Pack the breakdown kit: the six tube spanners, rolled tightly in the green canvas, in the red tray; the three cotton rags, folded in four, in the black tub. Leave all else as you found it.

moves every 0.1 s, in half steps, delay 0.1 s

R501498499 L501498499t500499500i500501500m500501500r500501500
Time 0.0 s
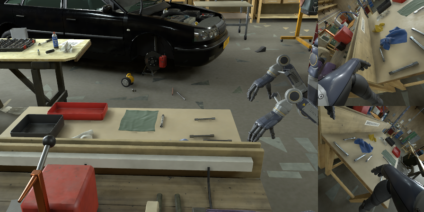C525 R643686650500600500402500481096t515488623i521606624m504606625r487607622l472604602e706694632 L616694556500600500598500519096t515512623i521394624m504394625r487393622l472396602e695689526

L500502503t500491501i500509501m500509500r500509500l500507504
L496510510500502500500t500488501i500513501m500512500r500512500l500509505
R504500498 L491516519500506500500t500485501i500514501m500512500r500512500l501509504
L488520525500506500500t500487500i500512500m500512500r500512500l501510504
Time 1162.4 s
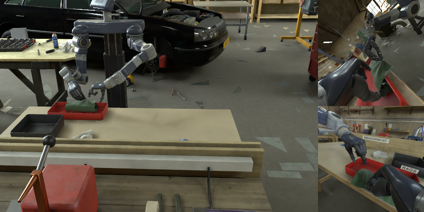C525 R369721743557581486511476404000t514541625i519554627m504551625r487547622l472549610e344723843 L392716723464593495590534473047t515496625i515411625m507457574r490460566l478461560e482650768

L486516501501494499500
L487516502503496497500
L489518500503496497500
L489518500503496497500
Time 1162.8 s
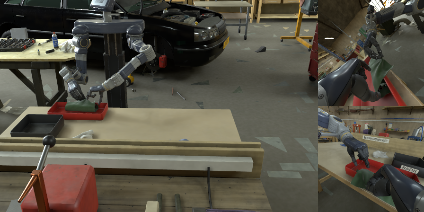C525 R369721743557581486511476404000t514541625i519554626m504551625r487547622l472549610e344723843 L389719723465594496591533477047t515496625i515411625m507457574r490460566l478461560e480652767

L487518502503496497500
L490516502
L492516500500498497500
L490514502501496496500
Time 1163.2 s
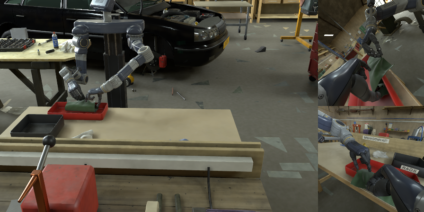C525 R369721743557581486510476404000t514541625i519554626m504551625r487547622l472549610e344723843 L387723723467594497593532480047t515496625i515411625m507457574r490460566l478461560e477654766

L492510503
L496506502
hold
hold
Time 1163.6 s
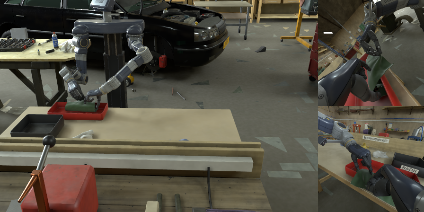C525 R369721743557581486510476404000t514541625i519554626m504551625r487547622l472549610e344723843 L386726723468595497593530481047t515496625i515411625m507457574r490460566l478461560e475654766

hold
L499498501501498501500
L497498500502496504500
L496498502502494507500
L496496502502492510500
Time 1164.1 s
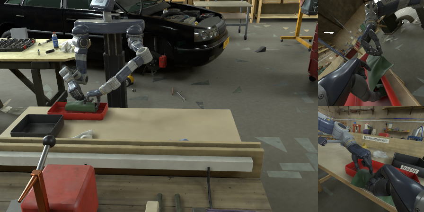C525 R369721743557581486510476404000t514541625i519554626m504551625r487547622l472549610e344723843 L385726723467594497593532483047t515496625i515411625m507457574r490460566l478461560e476655766

L496496502502492510500
L494498500500492508500
L493498502500494506500
L493498502500496503500
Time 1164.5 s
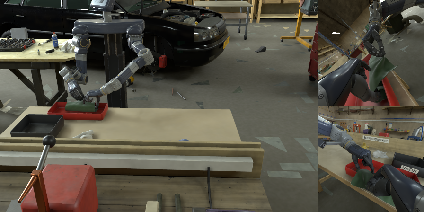C525 R369721743557581486511476404000t514541625i519554626m504551625r487547622l472549610e344723843 L383725722461592496592539489047t515496625i515411625m507457574r490460566l478461560e478658767

L493498502
L492498503
L490498502500500503500
L490500502t500499500
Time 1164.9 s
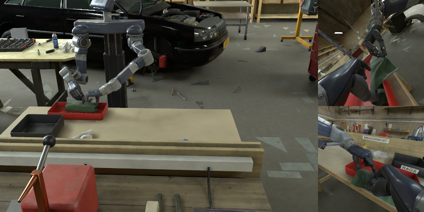C525 R369721743557581486511476404000t514541625i519554626m504551625r487547622l472549610e344723843 L382725722460592495591540490047t515496625i515411625m507457574r490460566l478461560e478659767

L492500503
L492498503500498500500
L493498502
L493498502
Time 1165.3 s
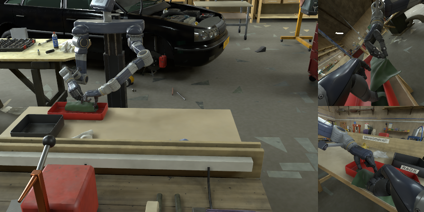C525 R369721743557581486511476404000t514541625i519554626m504551625r487547622l472549610e344723843 L380725722459591496591540491047t515496625i515411625m507457574r490460566l478461560e476659767

L494498503
L496498502
hold
Lt500499499
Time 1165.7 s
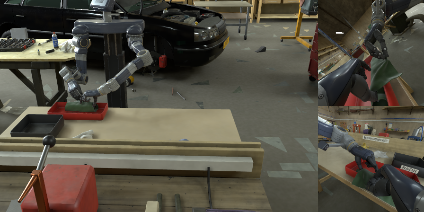C525 R369721743557581486511476404000t514541625i519554626m504551625r487547622l472549610e344723843 L379725722459591495591540491047t515496625i515411625m507457574r490460566l478461560e476659766

L500500503
Lt499499499
Lt499499500
L500498503
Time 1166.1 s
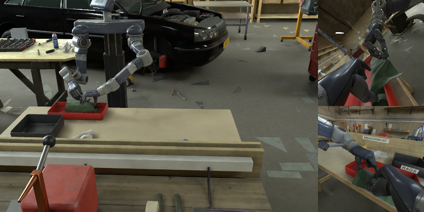C525 R369721743557581486511476404000t514541625i519554626m504551625r487547622l472549610e344723843 L379725722459591495591540491046t515496624i515411625m507457574r490460566l478461560e476659766

hold
hold
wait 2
Lt500499501
hold
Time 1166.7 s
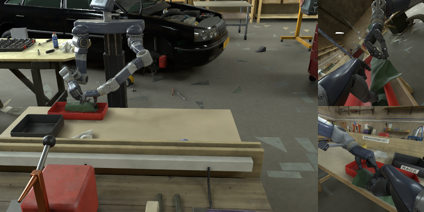C525 R369721743557581486511476404000t514541625i519554626m504551625r487547622l472549610e344723843 L379725722459591495591540491046t515496624i515411625m507457574r490460566l478461560e476659766

L501498501
L507498501
L513498501
L521498501t501500500
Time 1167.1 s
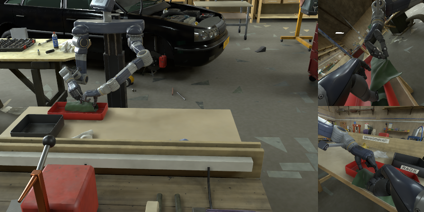C525 R369721743557581486511476404000t514541625i519554626m504551625r487547622l472549610e344723843 L380725722459591495591540491046t515495625i515411625m507457574r490460566l478461560e477659767

L524496500499502499500
L524492500499504499500t500501500
L523488502499506499500
L520484502496508499500
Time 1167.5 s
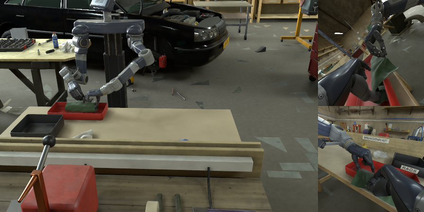C525 R369721743557581486511476404000t514541625i519554626m504551625r487547622l472549610e344723843 L385724722460591495591540489046t515496625i515411625m507457574r490460566l478461560e480658767

L517482505496508499500
L514480505494508500500
L516478504494510500500
L516478504496510499500
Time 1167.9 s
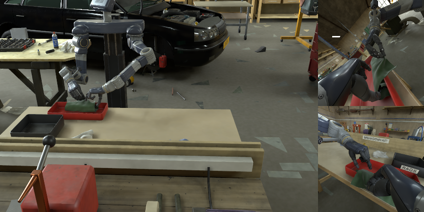C525 R369721743557581486511476404000t514541625i519554626m504551625r487547622l472549610e344723843 L389720722460591494590539481046t515496625i515411625m507457574r490460566l478461560e482655768

L513478504497508500500
L513480504496508502500
L513482504496508502500
L510486504497506500500
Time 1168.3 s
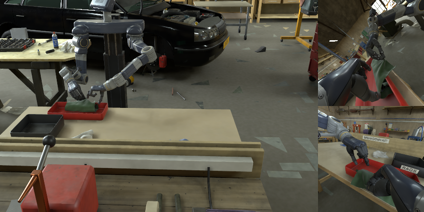C525 R369721743557581486511476404000t514541625i519554626m504551625r487547622l472549610e344723843 L391716723459591494589538474046t515496625i515411625m507457574r490460566l478461560e484653768

L506490503499504499500
hold
hold
hold
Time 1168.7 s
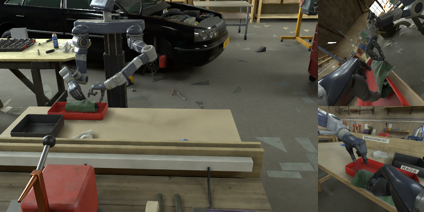C525 R369721743557581486511476404000t514541625i519554626m504551625r487547622l472549610e344723843 L392715723459591494588538472046t515496625i515411625m507457574r490460566l478461560e484652768

L492500503501498496500t500497500i500505500
L482500502501496493500t500491500
L473500502504494490500i500505500
L469502501507494487500t500498500i500505500
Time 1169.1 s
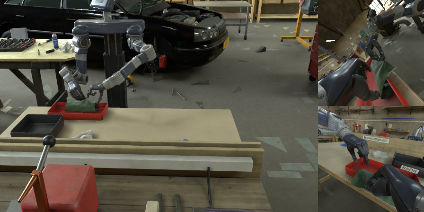C525 R369721743557581486511476404000t514541625i519554626m504551625r487547622l472549610e344723843 L389715723464593495591534475037t515489625i515416625m507457574r490460566l478461560e481650767

L466502501505494486500t500498500
L465500500505494486500t500495500i500507500l501500499
L466500501505494486500t500499500i500501500l501500500
L468500503505492486500t500495499i500506499
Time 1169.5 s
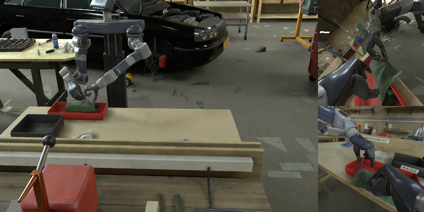C525 R369721743557581486511476404000t514541625i519554626m504551625r487547622l472549610e344723843 L382716723475597498595525481031t515486625i515422625m507457574r490460566l479461559e471645765

L468504503505492486500t500501500i500497500
L467504500505494486500
L468508503505494486500
L469510504507494487500
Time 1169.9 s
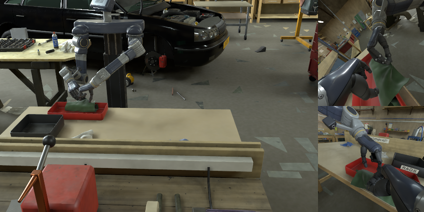C525 R369721743557581486511476404000t514541625i519554626m504551625r487547622l472549610e344723843 L375717723485599502598515487032t515486625i515420625m507457574r490460566l479461560e461643763

L472514504508494486500
L475518504508494486500
L476518505507494487500
L480516506507494487500
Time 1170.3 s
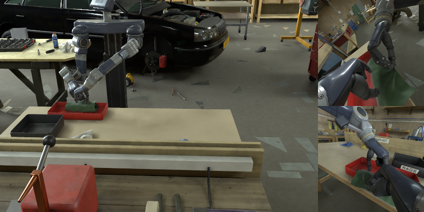C525 R369721743557581486510476404000t514541625i519554626m504551625r487547622l472549610e344723843 L369721723496600507600505492033t515486625i515420625m507457574r490460566l479461560e449644763

L486510503505496491500
L492506503503498494500
L497504503
hold
